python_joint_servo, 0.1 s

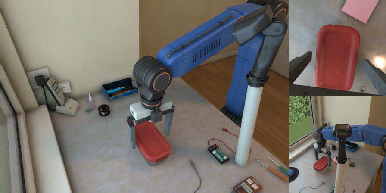R joints -95 3 101 0 76 97, 223 487 818, 0 -1 -100, -4 -100 1, 128. Camera -206 752 1418, 68 -38 -63, -48 -88 1
arm.servo_j([-1.659, 0.054, 1.765, -0.005, 1.327, 1.701])
arm.gripper.move(0.128)

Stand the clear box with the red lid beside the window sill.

arm.servo_j([-1.658, 0.056, 1.775, -0.004, 1.316, 1.701])
arm.gripper.move(0.094)
